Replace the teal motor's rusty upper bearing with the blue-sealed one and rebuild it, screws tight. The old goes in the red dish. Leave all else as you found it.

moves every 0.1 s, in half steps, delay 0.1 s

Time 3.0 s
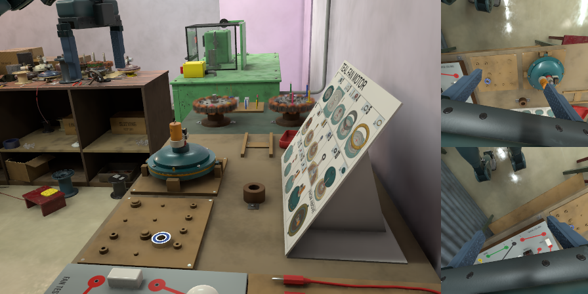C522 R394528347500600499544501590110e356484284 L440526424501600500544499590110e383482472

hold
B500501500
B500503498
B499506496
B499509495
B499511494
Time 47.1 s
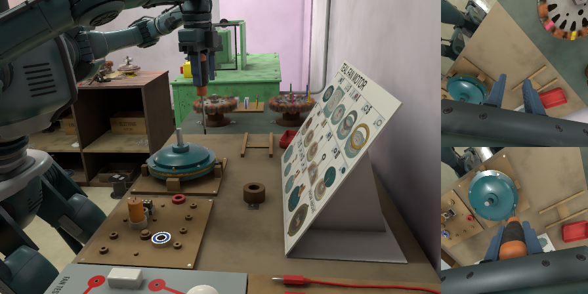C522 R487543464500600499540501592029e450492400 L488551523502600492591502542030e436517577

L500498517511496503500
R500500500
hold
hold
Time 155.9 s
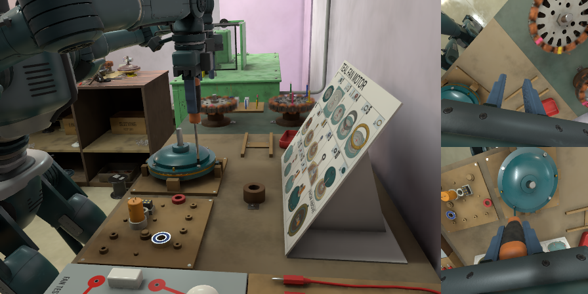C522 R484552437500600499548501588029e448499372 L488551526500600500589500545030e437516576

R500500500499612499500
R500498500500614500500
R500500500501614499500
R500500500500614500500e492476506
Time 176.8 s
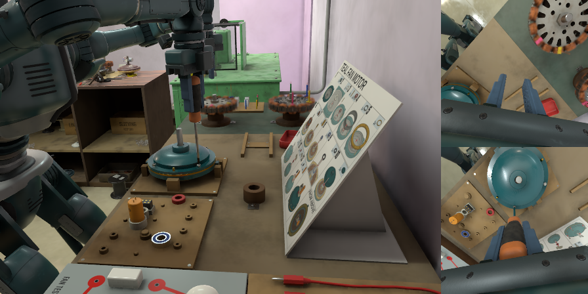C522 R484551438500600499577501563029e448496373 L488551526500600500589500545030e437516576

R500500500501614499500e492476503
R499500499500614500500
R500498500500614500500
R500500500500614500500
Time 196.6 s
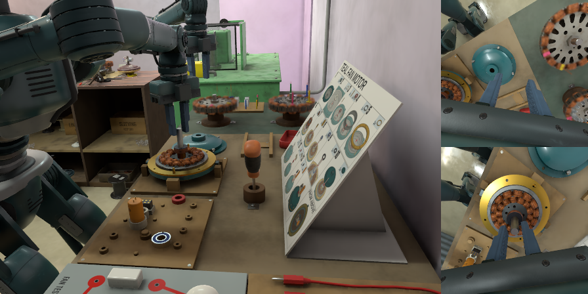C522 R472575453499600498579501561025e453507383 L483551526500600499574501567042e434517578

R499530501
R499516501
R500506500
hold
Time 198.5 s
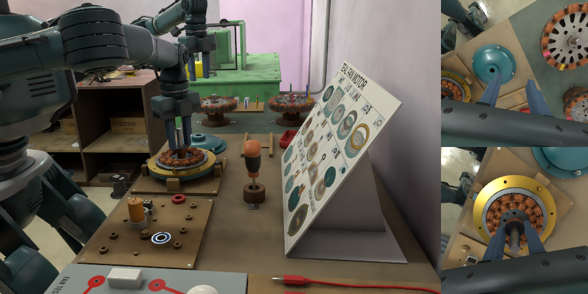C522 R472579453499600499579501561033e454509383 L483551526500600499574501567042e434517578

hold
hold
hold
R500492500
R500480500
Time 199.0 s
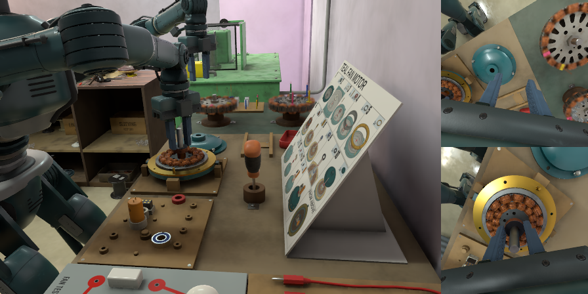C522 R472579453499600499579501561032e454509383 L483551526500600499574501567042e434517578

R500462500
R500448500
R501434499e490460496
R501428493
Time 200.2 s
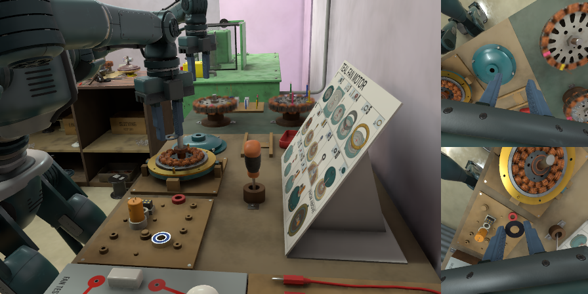C522 R470564416500600499579501561032e439502352 L483551526500600499574501567042e434517578

R497518398e443514429
R496518397
R494518395
R494522398
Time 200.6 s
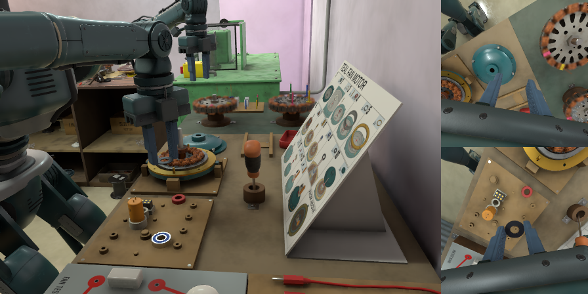C522 R469567397500600500579501561032e425506337 L483551526500600499574501567042e434517578

R495536410
R498552424
R500554453
R499546480
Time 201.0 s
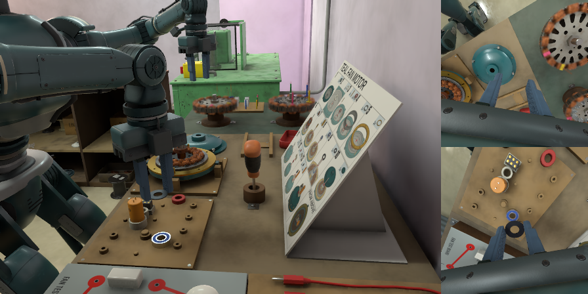C522 R468578381499600500579501561032e416513330 L483551526500600499574501567042e434517578

R500526497
hold
hold
R500500500
R500504500
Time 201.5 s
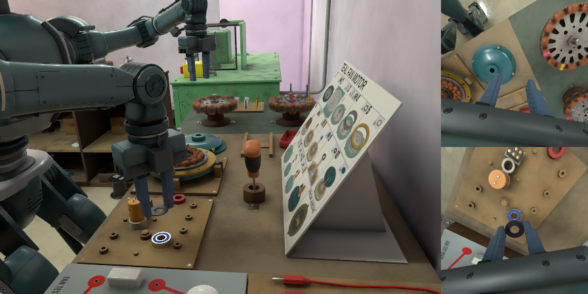C522 R468580381499600499579501561032e416514330 L483551526500600499574501567042e434517578

R497522503e503498503
R496540504e507506504 Le500496500
R497554503
R499558501
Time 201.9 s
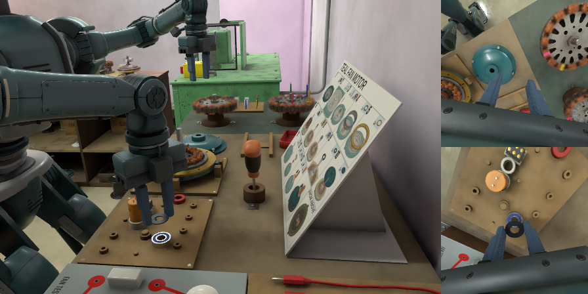C522 R468588381499600499579501561032e417516330 L483551526500600499574501567042e434517578

R499544501
R500522500
R500508500
hold
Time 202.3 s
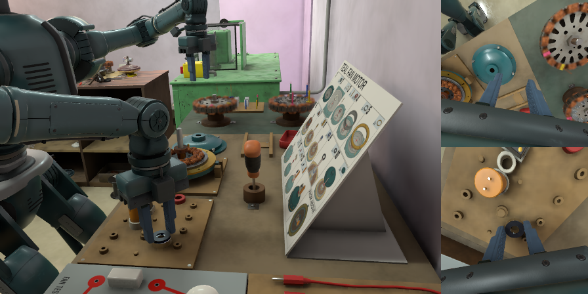C522 R468594382499600499579501561032e418518331 L483551526500600499574501567042e434517578

hold
R500500500
R500500500500500500510
hold
hold
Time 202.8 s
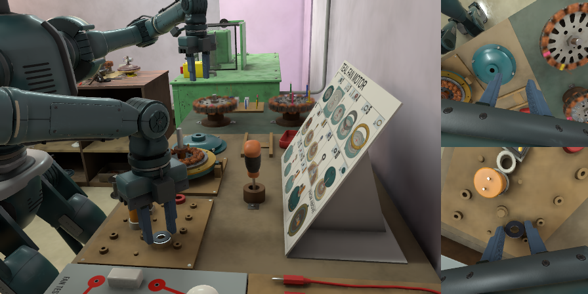C522 R468594382499600499579501561042e418518331 L483551526500600499574501567042e434517578

hold
R500498500
R500488500
R499472501504502501500
R500446503513506504500
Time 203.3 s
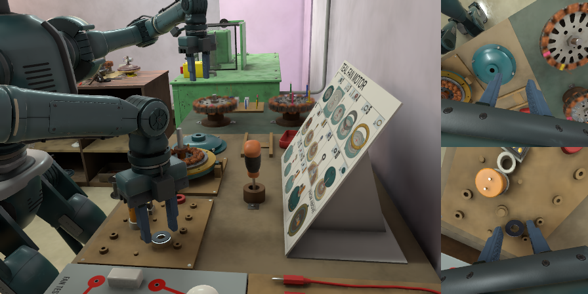C522 R468591382499600500580500560042e417518330 L483551526500600499574501567042e434517578

R497422506520510508500
R497410511526512511500
R499410521530514512536
R500432535530514512500e491484497
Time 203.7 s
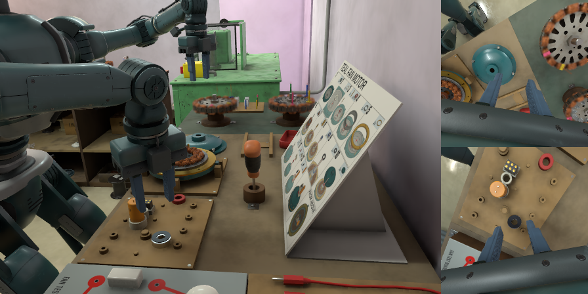C522 R467573384493598519585496553046e413514328 L483551526500600499574501567042e434517578

R500458547530514512500
R500480558531514510500
R500494566533514512500
R502502574533516512500
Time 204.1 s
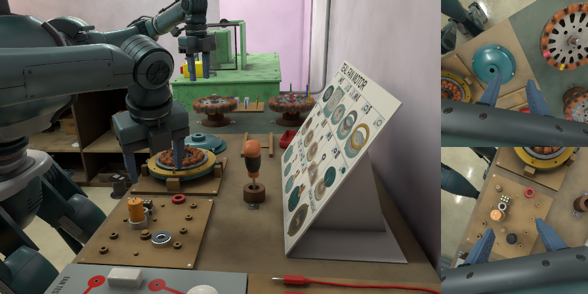C522 R467567396489590542590492542078e414515329 L483551526500600499574501567042e434517578

R504506578533516512500
R504506578533514512500
R504504578533514512500e519522509
R504504578533516512500e519524509
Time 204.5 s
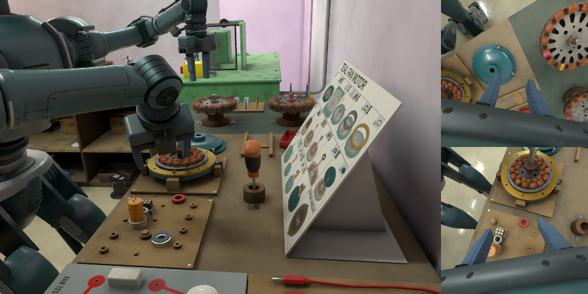C522 R468568413487576563595492530078e418520331 L483551526500600499574501567042e434517578

R502504576533516512500e517528511 L500500497
R503504575533514512500 L497504477
R505504576533514512500 L494508453
R506504575533516512500 L491512425
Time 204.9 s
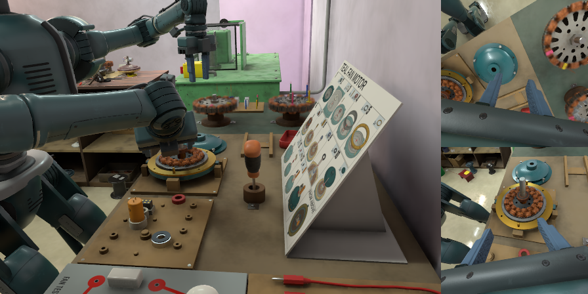C522 R469569429489558581598495517078e422527334 L483552521500600499574501567042e436516577

R505506573533516512500 L488514406
R506512572527512509500 L486514399
R508522571521510506500 L486516396
R509538569513506504500e532538536 L486516396e562490440
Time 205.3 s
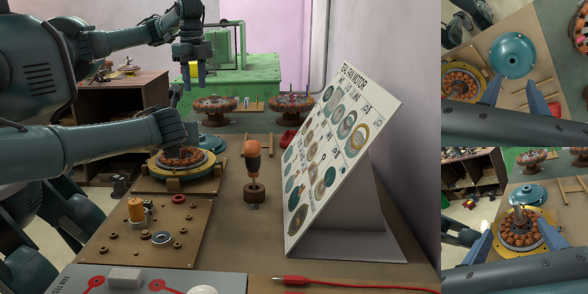C522 R471573447494539592600500507078e427537339 L480555497500600499574501567042e449516567

R509548563 L484516397e560490430
R507542542 L484514397e557490425
R503530520 L486516396
R500524506 L486514396
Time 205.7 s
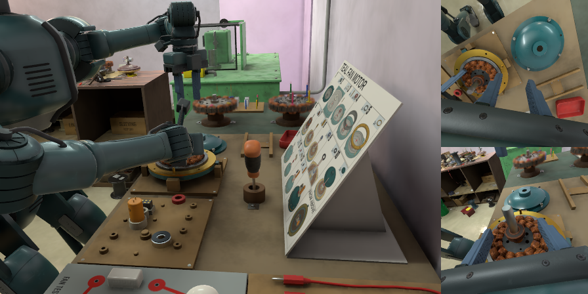C522 R472581455494538592600500506078e432543345 L477558475500600499574501567042e462514550

R499520501 L486514401
R500522500 L489512421
R499528499 L494510445
R498530496 L498506473
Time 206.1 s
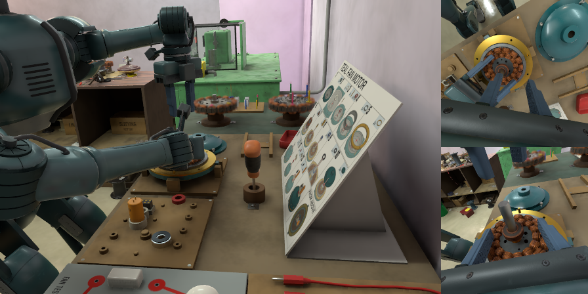C522 R472582455494536593600499506078e432545346 L474561460500600499574501567042e469514535

hold
hold
hold
L503500500
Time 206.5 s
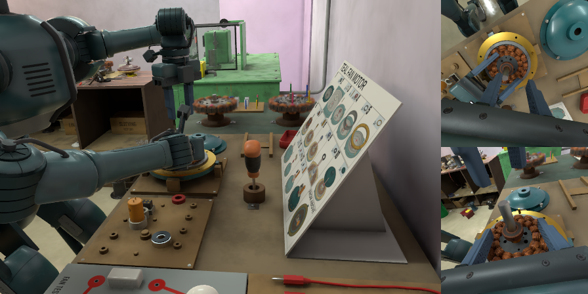C522 R472582455494535593600499506078e432546346 L474561459500600499574501567042e469514534

hold
L506500500
hold
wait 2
L495516487
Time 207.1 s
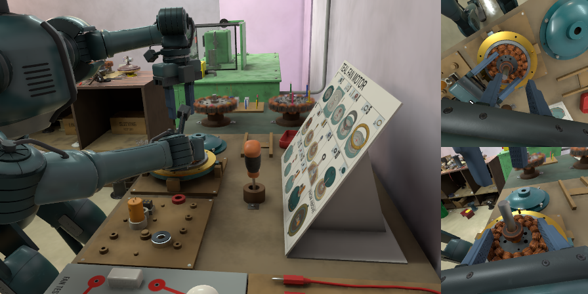C522 R472582455494535593600499506078e432546346 L475561459500600499574501567042e469514534

L489536473
L489564473
L495580485e505534486
L498572496e503530494
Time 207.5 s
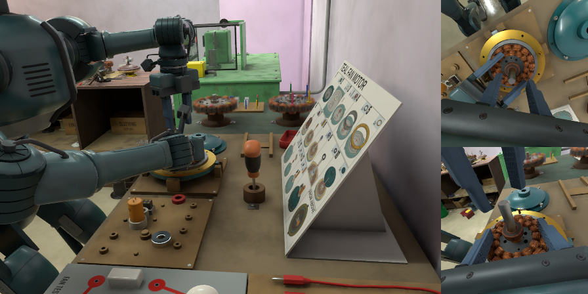C522 R472582455494535594600499506078e432546346 L472570455500600499574501567042e471520530

L501552499e500522500
L503538500
L503530500
L503518500
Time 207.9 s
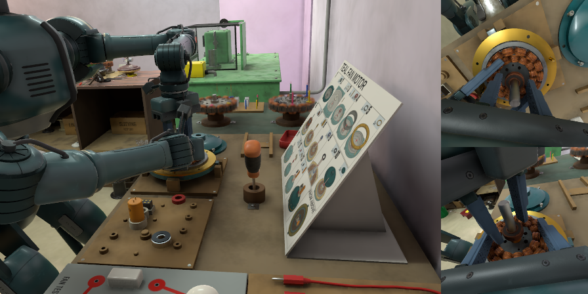C522 R472582455494535593600499506078e432546346 L472582455500600499574501567042e471524530

hold
hold
L501500501500500500460
L501500501500500500460
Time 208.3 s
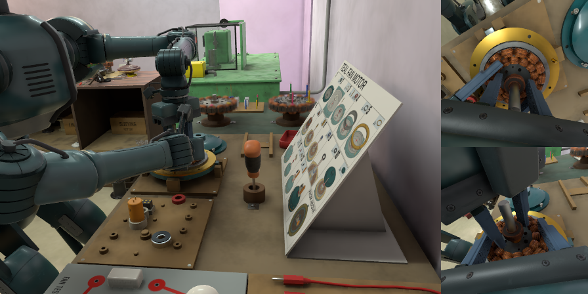C522 R472582455494535593600499506078e432546346 L472583455500600499574501567042e471525530

L503500500500500500462
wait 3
L503496500
L503492500
L503490500
L503486500500508500500
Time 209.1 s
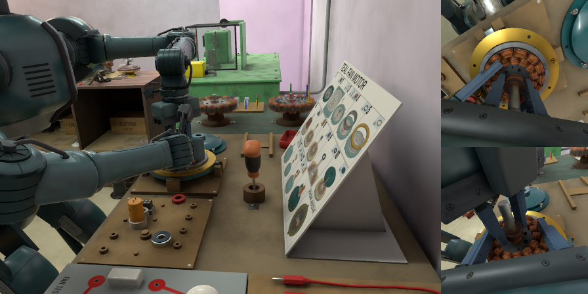C522 R472582455494535594600500506078e432546346 L472583455500600499575501567033e471525530

L503484500500544500500
L503482500501584499500
L501482499500604497500
L501480499499608499500e500486500
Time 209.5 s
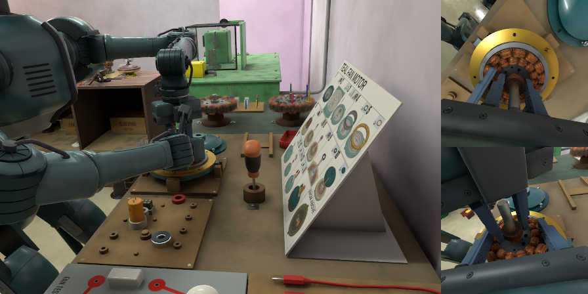C522 R473582455494535594600500506078e432546346 L473582455500600499599500513033e471525530

L500478500500608500500e500482503
L499478499500606500500e501480501
L499476499500608500500
L497476497500594500500
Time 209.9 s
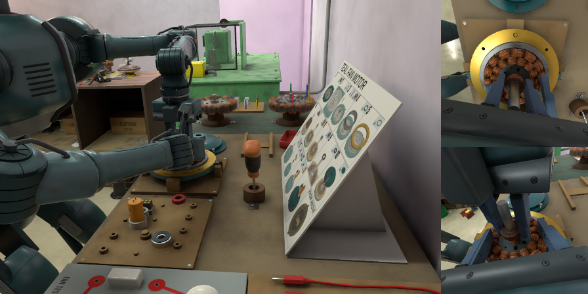C522 R473582455494535594600499506078e432546346 L473582455500600500585500448033e471523530

L497474497499522501500
L497474497499442501500
L497474497499400501500
L499476499499390501500e501488501
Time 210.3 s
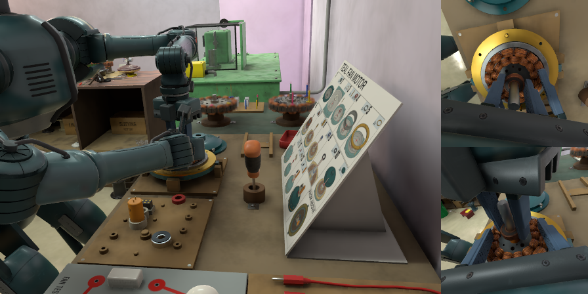C522 R473582455494535594600499506078e432546346 L473581455500600500597500475033e471523530

L499478499497390500500e500486500
L499476499499390499500e500488500
L500476497499392499500e500488500
L500478497499400501500e500488500
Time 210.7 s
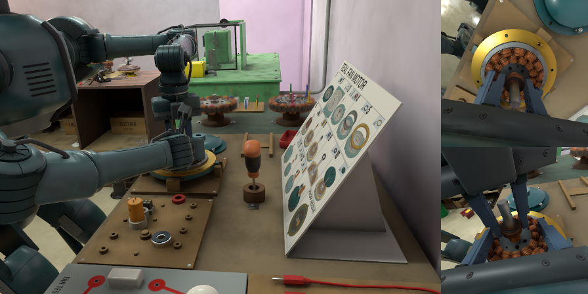C522 R473582455494535593600499506078e431546346 L472580455500600500586500551033e471523530

L501480499499436501500
L501482499499474499500
L501484499499494499500
hold
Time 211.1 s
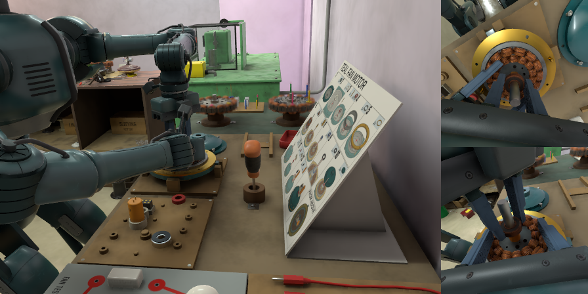C522 R473582455494535593600499507078e432546346 L472580455500600500575500567033e471522530

L501484499500506500500
L501482499500544500500
L501482499499584499500
L503480500499604499500
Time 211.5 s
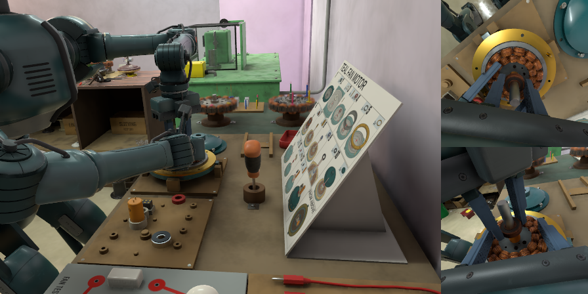C522 R473582455494535593600500506078e432546346 L472579455500600499595500532033e471523530

L500480500500606500500
L500478500500606500500e499486501
L499478499500606500500e500484500
L499476499500608500500e500486500
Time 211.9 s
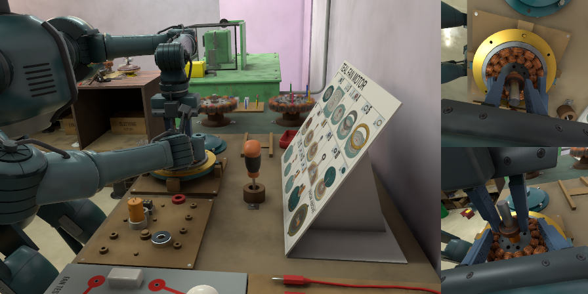C522 R473582455494535594600499506078e432546346 L473579455500600500594499465033e471522530

L500476497500594500500e500488503
L499478499499522501500e500490497
L499480499499442501500e500490497
L497480497499402501500e500490500
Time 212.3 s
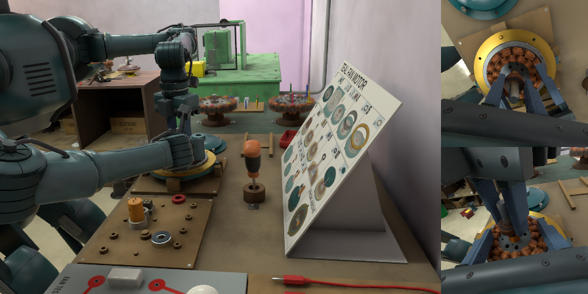C522 R473582455494535594600499506078e432546346 L473578455500600500586500448033e471522530

L497478497499392501500e500490500
L499478499499390501500e500490497
L499476499499390499500e500490500
L499478499499392499500e500490500
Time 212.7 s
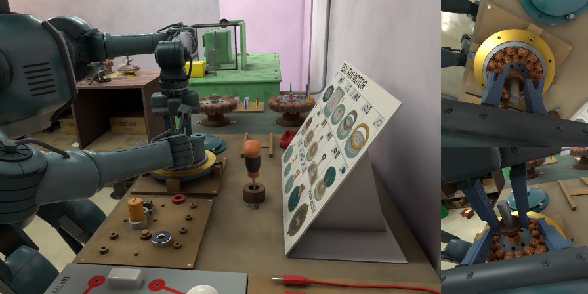C522 R473582455494535594600499506078e431546346 L472578455500600500597500525033e471521530

L501478499497400500500e499488501
L501478499497436500500
hold
L501504501501496501500
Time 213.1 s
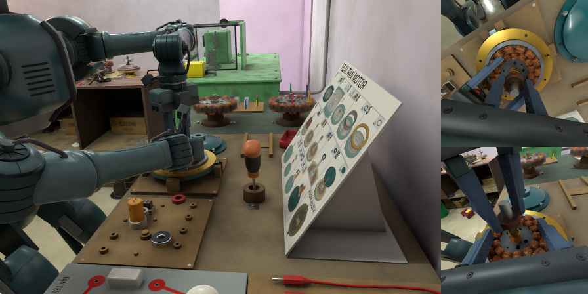C522 R472582455494535593600500506078e431546346 L472574455501600498575500567033e471520530

hold
hold
hold
hold
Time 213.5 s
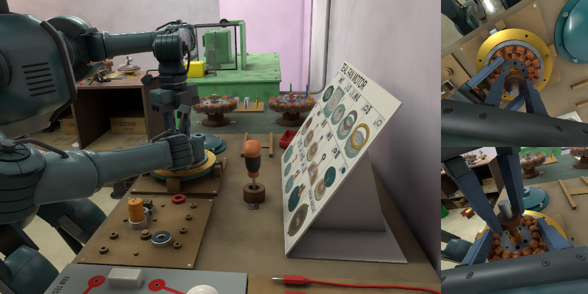C522 R472582455494535593600500506078e432546346 L472575455501600499574500567033e471520530

L501504501
L501506501
hold
L501502501
hold
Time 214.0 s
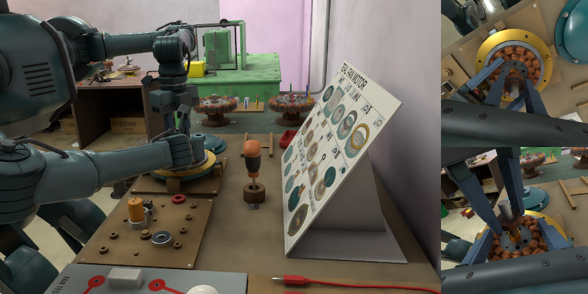C522 R472582455494535593600499506078e432546346 L472575455501600499574500567033e471520530

hold
L501482501
L501460501
L501434501
L506416503
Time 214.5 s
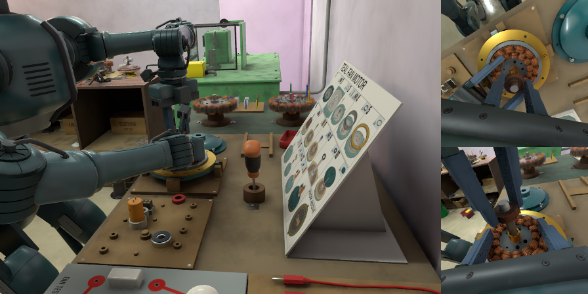C522 R472582455494535593600499506078e432546346 L472568455500600499574500567033e471517530

L530418515
L557438530
L580474543
L592502551
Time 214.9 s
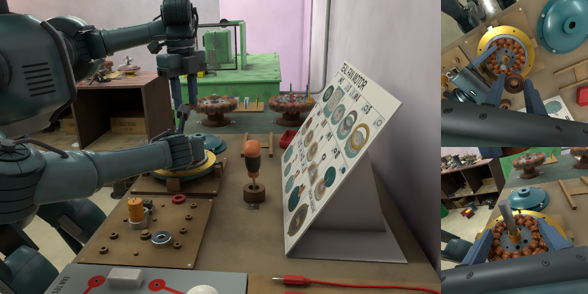C522 R472582455494535593600499506078e432546346 L485555462500600499574501567033e469511534

L596516555e492508526
L599516555e493502519
L599514555
L598514554500500500500
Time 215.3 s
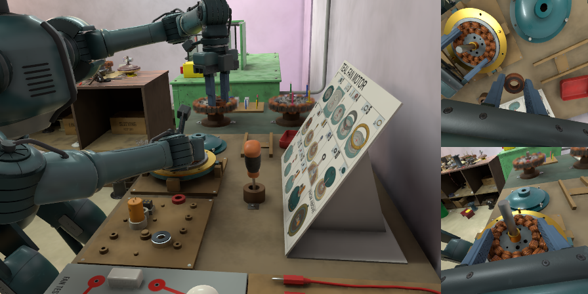C522 R472582455494535593600499506078e432546346 L505558474500600499574501567033e468513538

L598516554
L596516553
L596524550500498497500
L595532548498492496500
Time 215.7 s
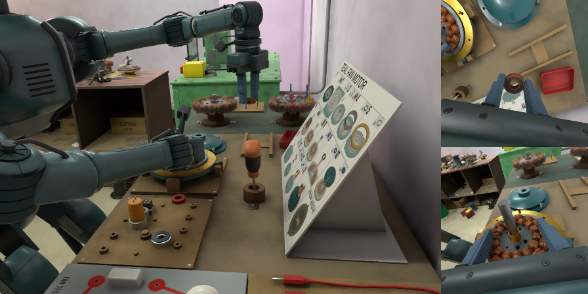C522 R472582455494535593600499506078e432546346 L525562486500600498574501568033e469516536

L593540547495482490500
L589546543490474485500
L587552541488468483500e505524489
L585560539488468483500e507524484
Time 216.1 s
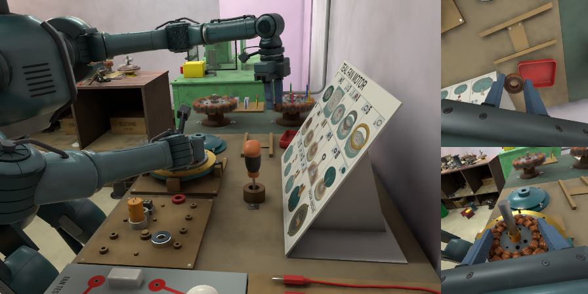C522 R472582455494535593600499506078e431546346 L541570495509599494561500579033e470520532

L573570531490472485500
L557582524493476487500
L536588512497486492500
L517592502
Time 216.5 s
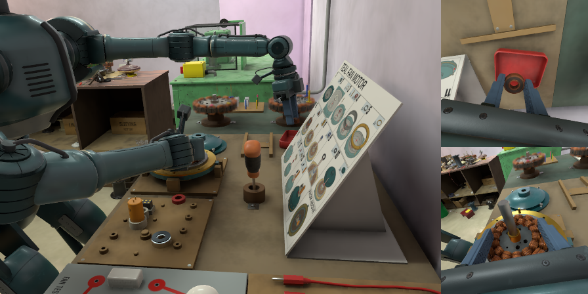C522 R472582455494535593600499506078e432546346 L553586501518598491548499588033e471528527

L507572498
R497528497 L503546497499500499510
R497516497 L501522499499500499509
R498500496
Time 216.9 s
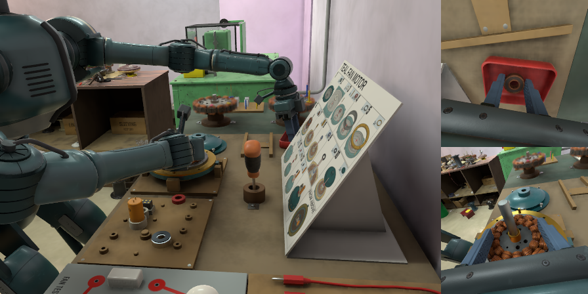C522 R472582455494536593600500506078e432545346 L554597501520598491547499588042e471534525

R497484489489498500500
R495464479487494499500 L501496499
R492446459480488498500 L500478500
R490442441473482496472 L499456499
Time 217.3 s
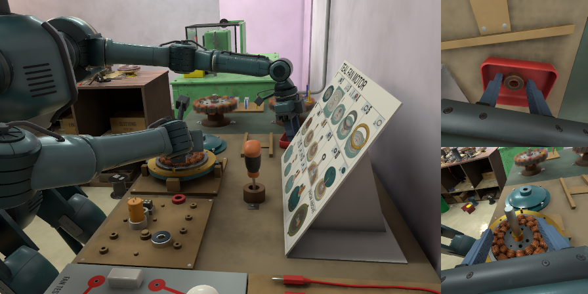C522 R471575450490544589599500511078e432536343 L554595501519598491547499588042e471533525

R491446431470482494500 L499430501
R492460424469482492500e484430479 L497412500e502454516
R492476418470484491500e493460487 L484404502e497448530
R493488414470486488500e474456478 L466410504500498503512e489456550
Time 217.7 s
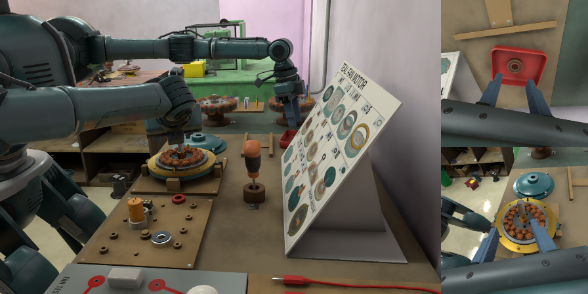C522 R469566432483566573597498525050e429523338 L551575501519598491547499588042e471524530

R495496410470486485500e470458477 L442430509500492506500e481466564
R496498408470486485500e467460477 L423452512503486508500e468474574
R496502408470486485500 L406480515505484510500
R496500408470486485500 L399496514502486510500
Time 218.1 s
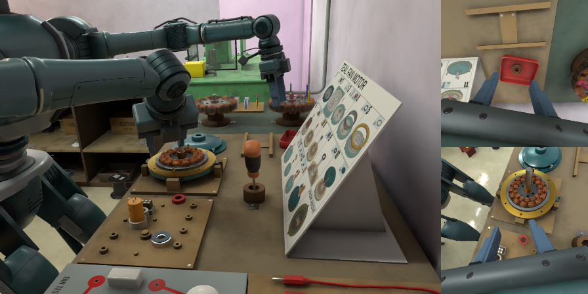C522 R468565412485582555593494535050e422515333 L534566503515599494539500592054e465518546

R496498408469486487500 L399506514502486510500
R497498407469486487500 L397512513502486510500
R499502411469486487500 L397514513502486510500e458498556
R499508419469486487494e477486489 L396512514500486511500
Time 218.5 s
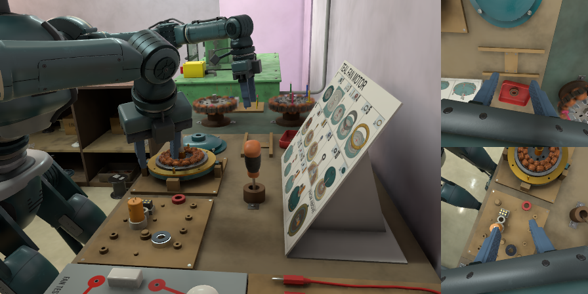C522 R468565395488592537589494545050e415512330 L515568506511599496530500595054e456519559

R500520434469486487500e483486492 L396510514500486511500e456504546
R500532448470486488500e491492497 L399512514502486510500e460510545
R500550465470486488500e501500501 L400516513502486510500e460510539
R504552479471486489500e511504505 L407510511502486510500e464502535
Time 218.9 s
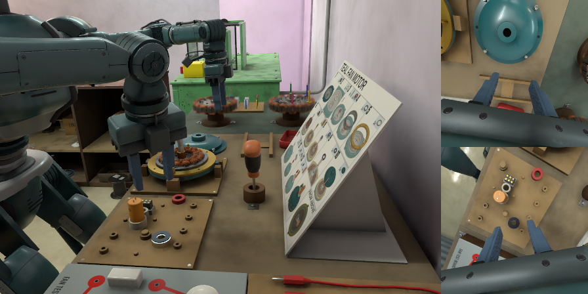C522 R468573383495599512583497556044e413510329 L491570509504600498519501598054e447520569

R501534490481492493500e510502504 L441506507
R500514497 L479504502
L499502499500500503500
hold
